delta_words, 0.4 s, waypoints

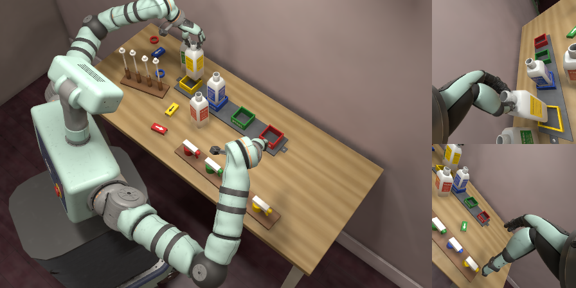R 108 1055 592, 0 100 0, 57 0 82, 81, tips 13 -10 103, 18 89 104, 3 90 105. L -78 1146 1126, 1 100 1, -100 1 -2, 18, tips 13 -25 104, 20 -54 105, 6 -55 104. Base. Camera 1385, 0 85 52, 100 0 0

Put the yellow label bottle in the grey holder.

R right 0 tipaway 0t500500500i500500500m500500500 L left 21 down 12 near 8 tipnear 1 close 15t501487496i499507498m500507497
